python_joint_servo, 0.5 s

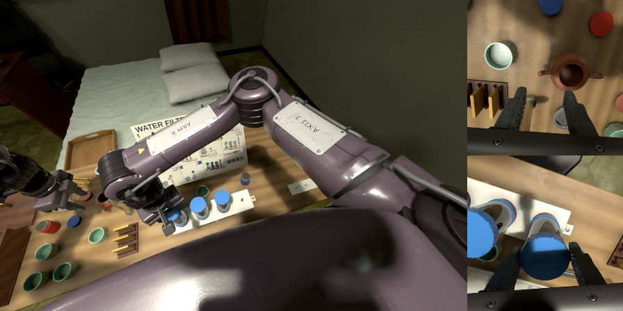R joints 89 -12 -103 93 -77 -2 171, 310 131 926, 0 0 -100, -39 92 0, 57. L joints 107 70 -125 96 -71 4 25, 446 422 931, 0 0 -100, 100 0 0, 44. Torso joints 784. Base. Camera 122 -19 1482, 51 -17 -84, -31 -95 0
right.servo_j([1.553, -0.204, -1.801, 1.620, -1.344, -0.034, 2.991])
right.gripper.move(0.057)
left.servo_j([1.875, 1.226, -2.185, 1.673, -1.235, 0.065, 0.428])
left.gripper.move(0.044)
torso.move(0.784)
base.move(0.000, 0.000, 0.000)

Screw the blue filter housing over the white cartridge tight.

right.servo_j([1.590, -0.217, -1.838, 1.625, -1.299, 0.001, 2.682])
right.gripper.move(0.063)
left.servo_j([1.874, 1.226, -2.186, 1.674, -1.234, 0.064, 0.429])
